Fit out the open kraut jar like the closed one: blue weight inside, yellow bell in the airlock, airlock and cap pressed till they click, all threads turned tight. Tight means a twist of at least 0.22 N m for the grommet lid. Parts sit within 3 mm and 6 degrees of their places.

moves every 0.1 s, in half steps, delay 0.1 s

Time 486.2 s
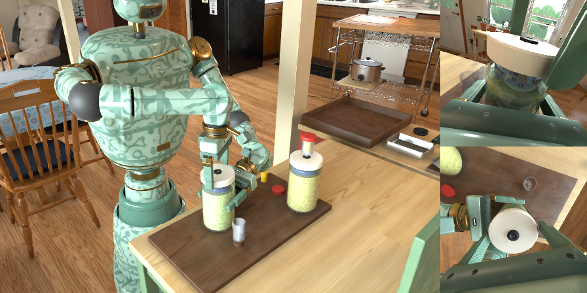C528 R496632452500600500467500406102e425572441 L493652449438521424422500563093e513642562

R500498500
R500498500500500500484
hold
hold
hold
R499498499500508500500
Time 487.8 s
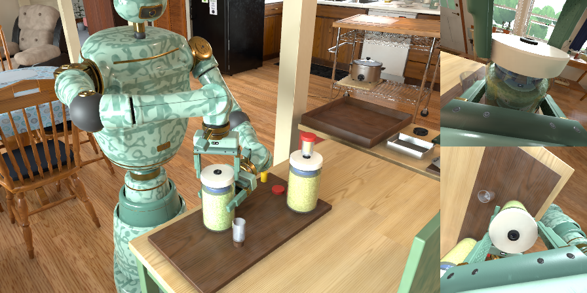C528 R496632452501600500403501524091e424579440 L493652449438521424422500563093e513642562

R497498500500598503500
R497498500500584503500
R497498500500564503500
R497498500501546501500
R497498500501526501500
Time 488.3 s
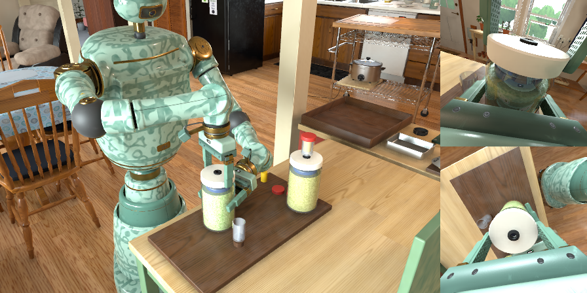C528 R496633452501600499449501586091e424583440 L493652449438521424423500563093e513642561

R497498500501512501500
hold
hold
R497498500501502501519 L499500501500498500517
hold
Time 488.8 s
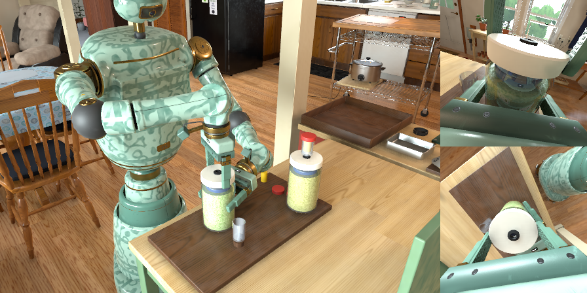C528 R496633452501600499459501591091e425583440 L493652449438521425423500564093e513642561

hold
hold
R499492501 L504496507
R499482501 L512494517
R500460500500496500500 L526490533
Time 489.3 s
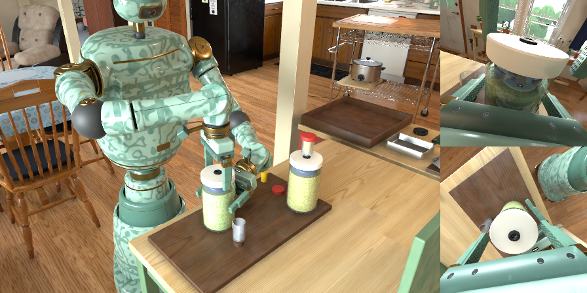C528 R496632452500600500460500592110e425583440 L493652449438521424422500563110e513642562

R500434500500486500500 L544484555
R508430488500462500489 L557478573
R520450470500434500500 L566476585e533502573
R528476453500416500484 L570474586
R534490444500410500500 L572472584
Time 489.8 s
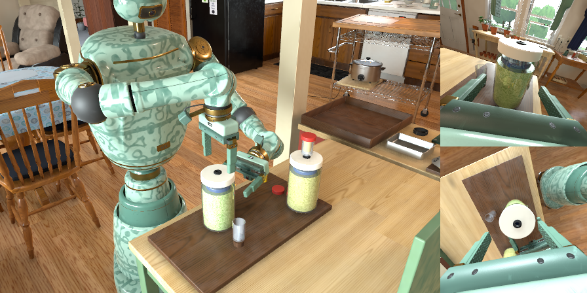C528 R498619449500600500437500578099e426573442 L505648464439521424422500563110e521643576

R535500442499410499491 L572466584
R535508445499410499500 L572464584
R531526450499408499491 L572464584
R529548455501408499500 L573464583
R522572465501416499494 L574462582
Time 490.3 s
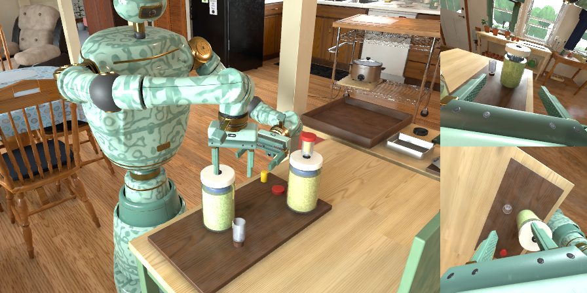C528 R506620435500600501400500508071e436570448 L524640486439521424422500563110e530638594

R514594480499428499500 L574462582
R505602491499442499497 L573462583
R501598499499454499500 L573462583e518466545
R499578501500466497500 L571464579
R499554501500478497500 L566466573
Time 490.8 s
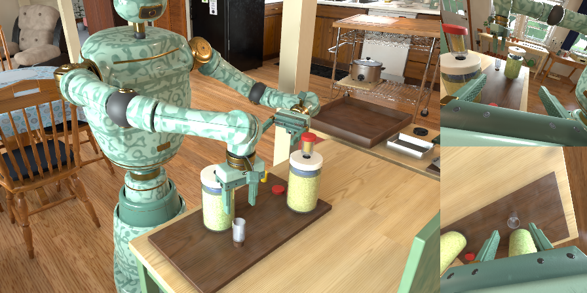C528 R510640429500600501412500453062e441583452 L541631505439521424422500563110e536629608

R499528501499488499500 L554472559
L536480543
R499500501500500500500 L519490524
hold
L500498500
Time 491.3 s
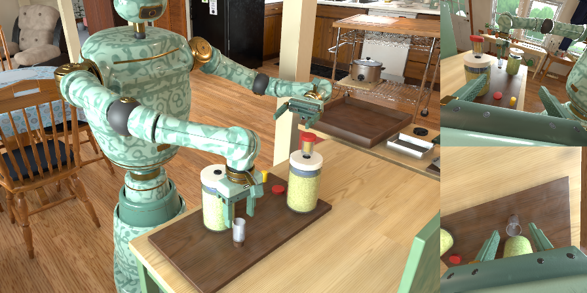C528 R510650429500600500420500440062e441587452 L555624521439521424422500563110e539622615

hold
hold
R499504504
R496510507
R496522507
